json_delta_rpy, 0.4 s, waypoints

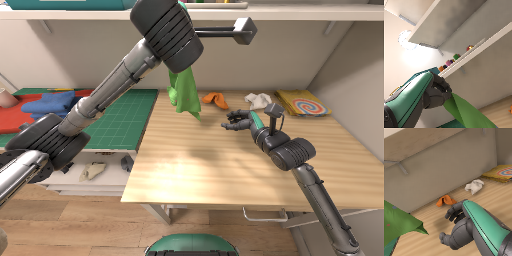R 505 -128 137, 50 72 -48, 82 -57 1, 36, tips 15 22 124, 21 73 125, 4 74 125, -12 73 122, -28 76 110. L 553 36 361, 70 9 -71, -70 -9 -71, 0, tips 15 -55 122, 21 -65 125, 4 -59 124, -13 -58 122, -27 -60 110. Base. Head 0 36. Camera 169 0 458, 68 0 -73, 0 -100 0

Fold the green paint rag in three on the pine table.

{"right": {"position": {"x": -1.5, "y": 2.4, "z": -1.7}, "rotation": {"roll": 1.0, "pitch": -0.4, "yaw": -1.7}, "grip": 0.39, "thumb": {"thumb_x": 0.0, "thumb_y": -0.9, "thumb_z": 0.0}, "index": {"index_x": 0.0, "index_y": 0.6, "index_z": 0.0}, "middle": {"middle_x": 0.0, "middle_y": 0.2, "middle_z": 0.4}, "ring": {"ring_x": 0.0, "ring_y": -0.2, "ring_z": 0.0}, "little": {"little_x": 0.0, "little_y": -0.6, "little_z": 0.0}}, "left": {"position": {"x": -0.1, "y": 0.3, "z": 2.8}, "rotation": {"roll": 0.1, "pitch": 0.0, "yaw": 0.7}, "thumb": {"thumb_x": 4.0, "thumb_y": -20.5, "thumb_z": -11.3}, "index": {"index_x": -0.7, "index_y": 15.7, "index_z": -5.0}, "middle": {"middle_x": 0.5, "middle_y": 5.9, "middle_z": -2.4}, "ring": {"ring_x": 0.4, "ring_y": -0.8, "ring_z": 0.0}, "little": {"little_x": 0.1, "little_y": -0.1, "little_z": 0.0}}, "base": {"forward": 0.0, "left": 0.1, "turn_left": 0.0}}
